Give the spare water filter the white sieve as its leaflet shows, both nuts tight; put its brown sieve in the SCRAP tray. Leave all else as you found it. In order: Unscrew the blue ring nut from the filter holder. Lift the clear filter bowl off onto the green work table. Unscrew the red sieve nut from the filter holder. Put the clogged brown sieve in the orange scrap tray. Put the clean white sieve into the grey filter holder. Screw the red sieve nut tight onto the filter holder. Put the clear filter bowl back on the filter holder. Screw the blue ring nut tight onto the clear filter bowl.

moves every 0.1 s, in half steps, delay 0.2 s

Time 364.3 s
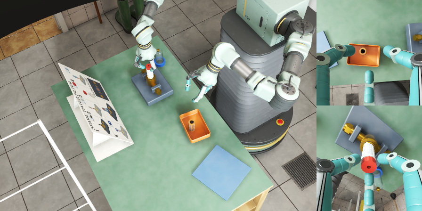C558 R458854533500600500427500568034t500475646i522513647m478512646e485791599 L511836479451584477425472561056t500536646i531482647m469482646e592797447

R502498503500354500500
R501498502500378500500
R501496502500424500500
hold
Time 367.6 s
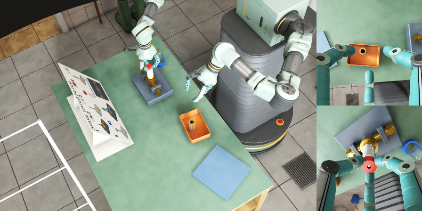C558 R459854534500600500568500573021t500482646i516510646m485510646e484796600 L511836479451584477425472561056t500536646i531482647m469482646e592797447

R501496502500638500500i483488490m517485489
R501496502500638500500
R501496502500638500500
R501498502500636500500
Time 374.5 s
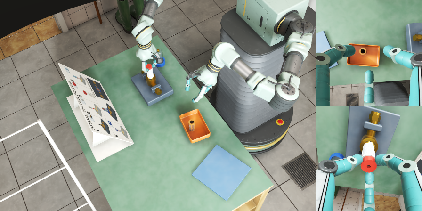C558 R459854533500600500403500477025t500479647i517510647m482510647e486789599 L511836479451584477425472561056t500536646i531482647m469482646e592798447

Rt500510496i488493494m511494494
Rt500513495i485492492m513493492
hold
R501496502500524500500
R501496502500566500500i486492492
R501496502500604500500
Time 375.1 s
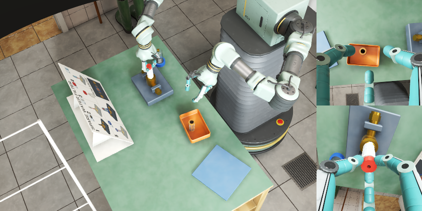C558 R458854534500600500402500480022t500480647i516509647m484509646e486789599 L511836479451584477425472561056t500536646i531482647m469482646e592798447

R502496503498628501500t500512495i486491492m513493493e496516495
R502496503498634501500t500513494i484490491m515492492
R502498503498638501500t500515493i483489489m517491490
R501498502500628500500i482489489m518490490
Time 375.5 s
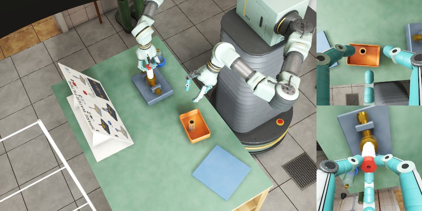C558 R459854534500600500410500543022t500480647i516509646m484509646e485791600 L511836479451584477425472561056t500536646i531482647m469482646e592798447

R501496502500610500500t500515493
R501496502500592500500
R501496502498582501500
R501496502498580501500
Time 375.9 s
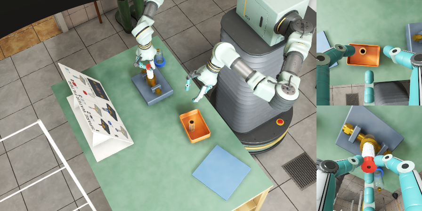C558 R459854534500600500456500590021t500481646i515509646m484509646e485792599 L511836479451584477425472561056t500536646i531482647m469482646e592798447

R501496502500578500500
R501496502500578500500
R501496502500578500500
R502496503500578500500i480493489m516485489e499520496
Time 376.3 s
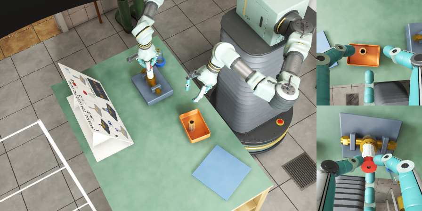C558 R458854534500600500500500600021t500482646i516506646m485512646e485793600 L511836479451584477425472561056t500536646i531482647m469482646e592798447

R502496503500578500500
R502496503500578500500i478495489m514482490
R501496502500580500500i478498489m512480490
R504496502498580501500i477500490m510478490
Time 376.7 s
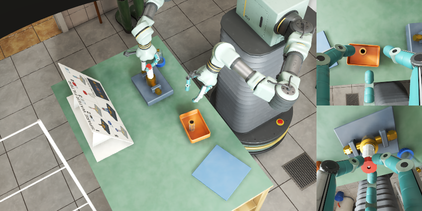C558 R458854534500600500543500590021t500482646i517503646m488515646e484796600 L511836479451584477425472561056t500536646i531482647m469482646e592798447

R504496502498580501500i476502490m509476490
R504496502500570500500
R504496499500554500500i476504489m508474489
R505496496500538500500i479504491m508473489
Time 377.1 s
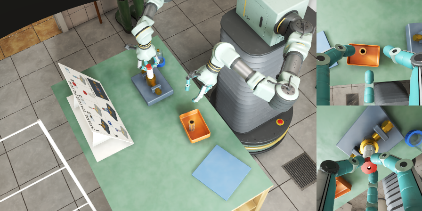C558 R458854534500600500578500563019t500482646i514503645m488516646e484797601 L510836479451584477425472561056t500536646i531482647m469482646e592798447

R505496494500530500500
R505496494500528500500t501514493i483503492
R505496494500526500500
R505496494498526501500
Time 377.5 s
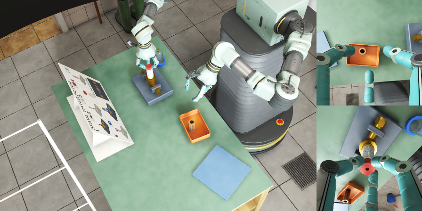C558 R458854535500600500589500546018t500482646i512505644m489516645e484797600 L510836480451584477425473561056t500536646i531482647m469482646e592798447

R503498500500496500500t501514493i482504492
hold
hold
hold
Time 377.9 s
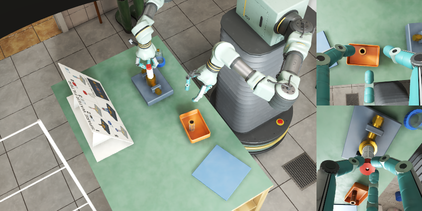C558 R458854535500600500591500542018t500482646i512506644m489516645e484797601 L511836479451584477425473561056t500536646i531482647m469482646e592798447

hold
R504496492t501511495i489499495m508480492
R505494486t500504498i496501498m503494498
R506494485t500499500i501500500m499500500
R506494488t500497500i501501500m497500500
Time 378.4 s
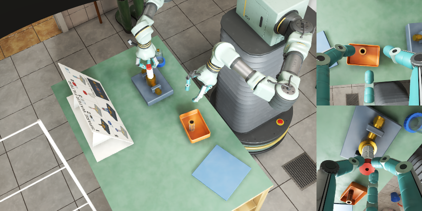C558 R458854535500600500590500544018t500482646i512506644m490517645e484797600 L511836479451584477425473561056t500536646i531482647m469482646e592798447

Rt500496500i501501499m495500500
Rt500496500i500502499m495500500
Rt500496500i502504499m493498500
Rt500497501i502505500m493496501
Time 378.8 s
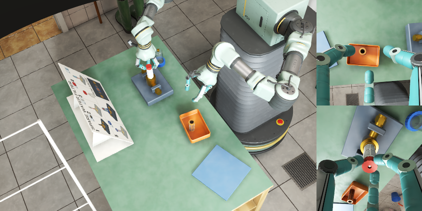C558 R458854533500600500590500543027t500479646i519508646m487519645e484797599 L511836479451584477425472561056t500536646i531482647m469482646e592798447

Rt500503501i500504501m499491501
R504498502500500500500t500506501i501502501m503492501
Rt500505500m502495500
Rt500506500i501500500m504497500
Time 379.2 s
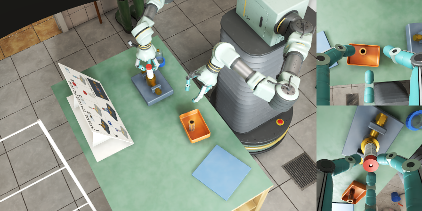C558 R459854533500600500590500544031t500477647i521512646m481513646e484797599 L511836479451584477425472560056t500536646i531482647m469482646e592798447

Rt500504498i496498498m504498498
Rt500509496i488493495m511494495
Rt500514492i482490491m516490490
Rt500512494i484491493m514491492
R502496503500512500500t500509496i488494495m511493494
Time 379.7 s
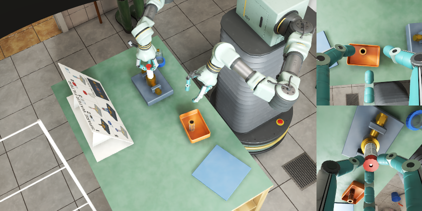C558 R459854533500600500590500544022t500483646i520511646m485509646e484797599 L511836479451584477425472561056t500536646i531482647m469482646e592798447

R502496503500532500500t500509496
R502496503500550500500
R502496503498560501500
R502496503498564501500t500511495i485494494m511490493
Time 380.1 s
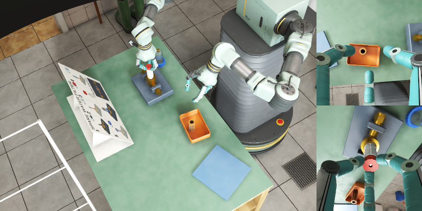C558 R459854533500600501595500531022t500482646i520510646m486510646e484797599 L511836479451584477425472561056t500536646i531482647m469482646e592798447

R501496504500564500500t500512494i483495493m512488492
R501496504500566500500t500514493i481494491m513486490
R504496505500566500500
R504496505500566500500i480496491m513489491
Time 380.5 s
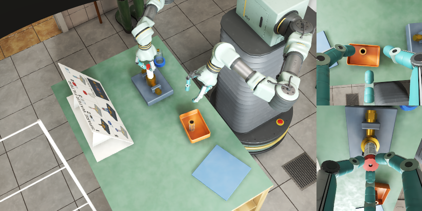C558 R458854532500600500600500490020t500483646i521508645m487508645e484799599 L511836479451584477425472560056t500536646i531482647m469482646e592798447

R505496504500566500500i479497491m512489492
R506496505500558500500
R506496505500544500500t500512494i478499491m512488492
R504496505500492500500
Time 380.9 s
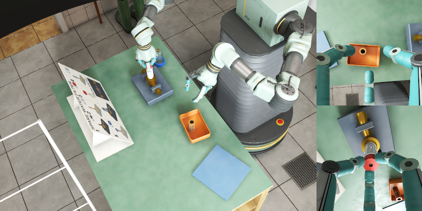C558 R458854533500600500591500459020t500483646i522506645m488508645e484800599 L510836479451584477425472561056t500536646i531482647m469482646e592798447

hold
Ri477501491m511487492
hold
hold
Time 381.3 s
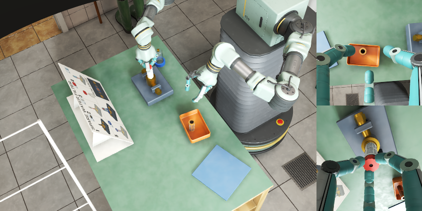C558 R458854533500600500592501462020t500483646i521508645m486507645e484799599 L511836479451584477425472561056t500536646i531482647m469482646e592798447

Rt500509496i485495494m509491494
Rt500503498i494499498m503497498
Rt500499500i501500500m499500500
Rt500498500i502501500m498501500
Rt500497500i503502500m497501500
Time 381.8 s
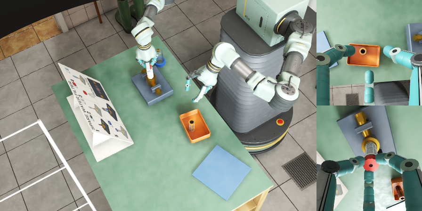C558 R458854533500600500593500462022t500482646i521508646m485508645e484799599 L511836479451584477425472561056t500536646i531482647m469482646e592798447

Rt500496500i503503500m497502500
Rt500486500i510508500m488508500
R501498502t500485501i509508501m486509501
Ri506506501
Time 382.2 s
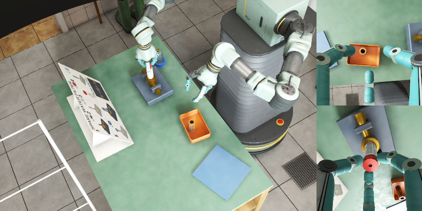C558 R458854533500600500593500462033t500476646i525512646m481510645e484799599 L511836479451584477425472561056t500536646i531482647m469482646e592798447

hold
hold
hold
hold
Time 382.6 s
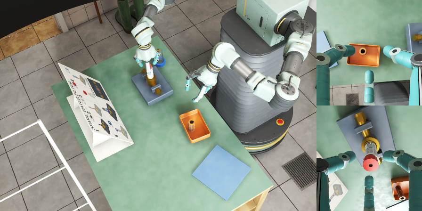C558 R458854533500600500593500462055t500464647i531518647m469517646e484799599 L511836479451584477425472561056t500536646i531482647m469482646e592798447

hold
R502496503
R502488503500490500500
R502474503500474500500
R503452508499450498500
R506438518499426498500
R514444549499410498500
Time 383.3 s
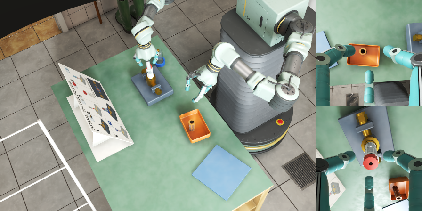C558 R458851533500600500597500474055t500464647i531518647m469517646e484797599 L511836479451584477425472561056t500536646i531482647m469482646e592798447

R522462581500404500500
R527482604500402500500
R530492615500400500500
R530496615500400500500
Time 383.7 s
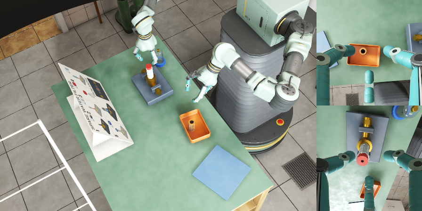C558 R461843543500600500596500527055t500464647i531518647m469517646e483790611 L511836479451584477425472561056t500536646i531482647m469482646e592798447

R532498613500400500500
R532500613500400500500
R531510609502400499500
R523538585502400499500
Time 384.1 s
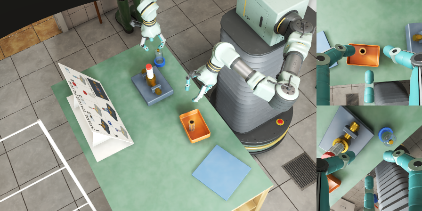C558 R466843564499600499560501580055t500464647i531518647m469517646e482788631 L511836479451584477425472561056t500536646i531482647m469482646e592798447

R516568555502402499500
R510584527502410499500
R506582511502422499500
R502562503500442500500
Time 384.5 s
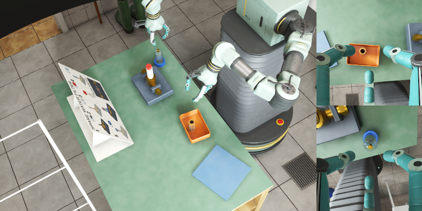C558 R469852573500600500515500599055t500464647i531518647m469517646e483792643 L511836479451584477425472561056t500536646i531482647m469482646e592798447

R503542500500462500500
R503520500500480500500
hold
hold
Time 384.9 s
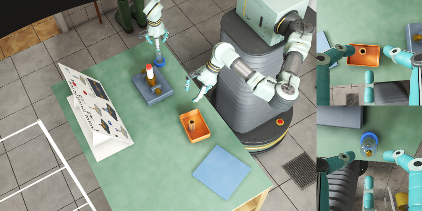C558 R469861574500600500488500599055t500464647i531518647m469517646e482796643 L510836479451584477425473561056t500536646i531482647m469482646e592798447

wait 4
R502496499
hold
hold
hold
R502508499498500501500
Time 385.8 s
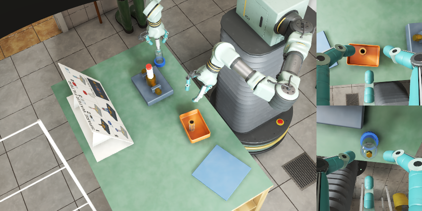C558 R469862573500600500487500599055t500464647i531518647m469517646e482796642 L511836479451584477425472561056t500536646i531482647m469482646e592798447

R500520500
R500544500
R500564500
R500582500
R500590500
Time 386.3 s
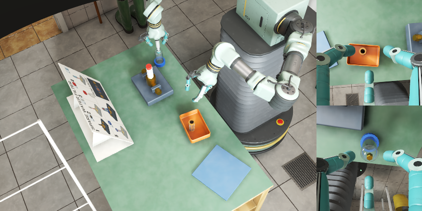C558 R468866573500600500487500599055t500464647i531518647m469517646e481799642 L511836479451584477425472561056t500536646i531482647m469482646e592798447

R501586502
R503574500
R503556500
R503540500
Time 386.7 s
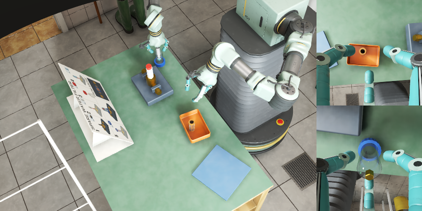C558 R468881573500600500487500599055t500464647i531518647m469517646e481808641 L510836479451584477425472561056t500536646i531482647m469482646e592798447

R503524500
R501514502
hold
hold
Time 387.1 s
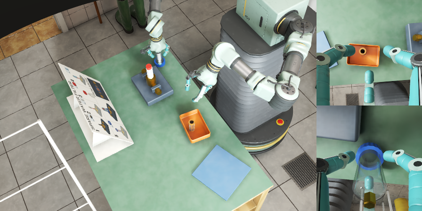C558 R468888573500600500487500599055t500464647i531518647m469517646e481811641 L511836479451584477425472561056t500536646i531482647m469482646e592798447

R503498500
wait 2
Rt500509500i492496500m507496501
Rt500513500i489494500m510495501
Rt500512500i489494500m510494500
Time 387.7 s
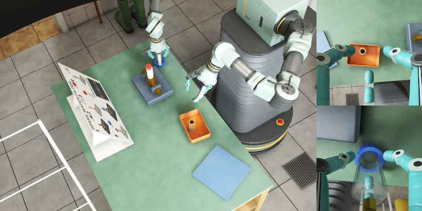C558 R468889573500600500487500599055t500464647i531518647m469517646e481811641 L511836479451584477425472561056t500536646i531482647m469482646e592798447

Rt500504498i495497498m505497498
Rt500508496i489494495m512493494
Rt500514493i482490490m519489490
R501488502500496500500t500516493i481489490m520488490
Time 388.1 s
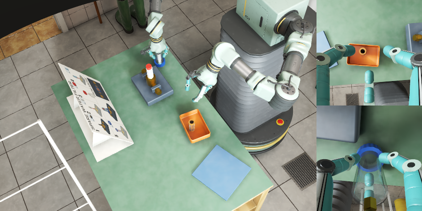C558 R468889573500600500487500599038t500474646i523513647m476514647e481811641 L511836479451584477425472561056t500536646i531482647m469482646e592798447

R501472502500490500500
R503440500500480500500i481489491m520488490
R503406500500468500500t500516493
R503378500500456500500i480489490m521487489
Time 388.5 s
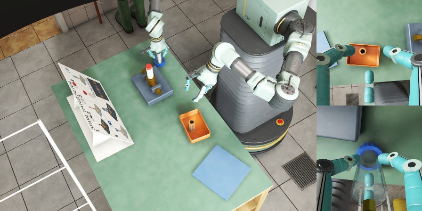C558 R468883573500600500480500598037t500474646i522513646m476514646e481809641 L510836479451584477425473561056t500536646i531482647m469482646e592798447

R503362500500450500500t500518492i479488489m523486488
R503356500500448500500t500520491i476486487m525485486
R503354500500448500500
R502354499500448500500m526484486
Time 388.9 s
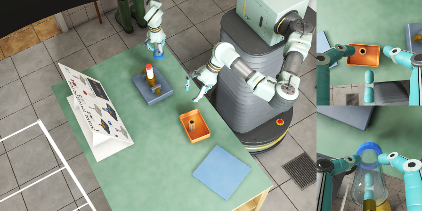C558 R468864573500600499457500590036t500475646i522513646m476514646e482796642 L511836479451584477425472561056t500536646i531482647m469482646e592798447

R502354496502448499500
R498372477502448499500
R490402446501448502500
R481438414501448502500
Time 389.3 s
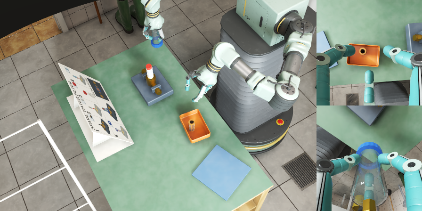C558 R468841572500600500432500573036t500475646i522513646m477514646e485781641 L511836479451584477425473561056t500536646i531482647m469482646e592798447

R479468394500448500500
R475488386500448500500
R476496383500448500500
R474498385500448503500
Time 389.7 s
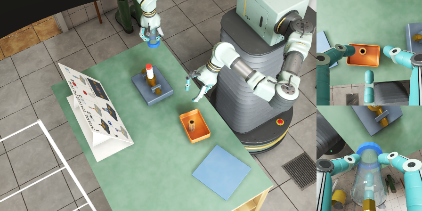C558 R464833554501600500412501547036t500475646i522513646m477514646e486776624 L510836479451584477425473561056t500536646i531482647m469482646e592798447

R475498386498448501500
R481506404498450501500
R489518438498456501500
R494522472500464503500m525484486
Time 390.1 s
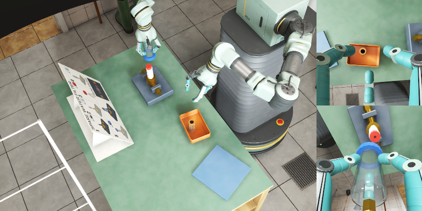C558 R460834537501600500403501522036t500475646i522513646m477514646e489777602 L511836479451584477425472561056t500536646i531482647m469482646e592798447

R498520494498474501500
R500512503
hold
hold
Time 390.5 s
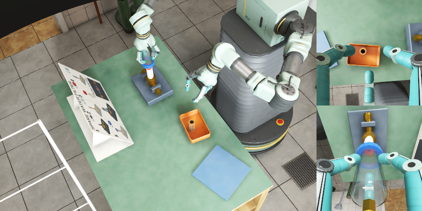C558 R459837533500600500400500505036t500475646i522513646m477513646e489779598 L511836479451584477425472561056t500536646i531482647m469482646e592798447

hold
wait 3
R504498505m524483486
R505498506
R504498505500498500500
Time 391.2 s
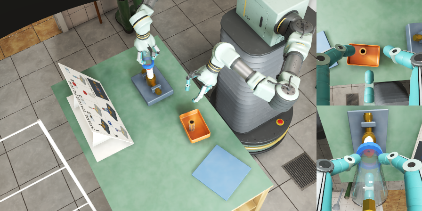C558 R459838533500600500400500504036t500474646i522513646m476513646e489780598 L511836479451584477425472561056t500536646i531482647m469482646e592798447

hold
hold
hold
R502502503e496500495
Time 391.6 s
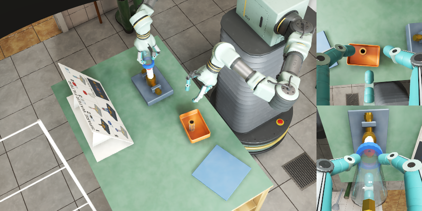C558 R459838533500600500400500504036t500474646i522513646m476513646e489779598 L511836479451584477425472561056t500536646i531482647m469482646e592798447

R501510504
R501526504
R499542506
R501556504
R500564503
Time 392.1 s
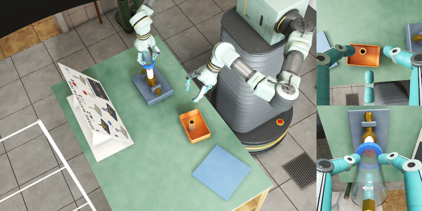C558 R459841534500600500400500504036t500474646i522513646m476513646e487781599 L511836479451584477425472560056t500536646i531482647m469482646e592797447

R501570502
R501570502
R504564502
R502556503
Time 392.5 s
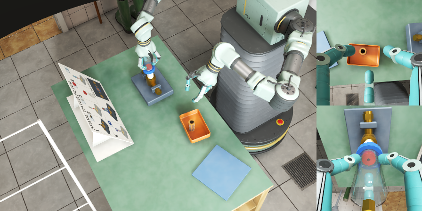C558 R458852534500600500400500504036t500474646i522513646m476513646e485788599 L511836479451584477425472561056t500536646i531482647m469482646e592797447

R502542503
R502532503
R502524503
R502518503
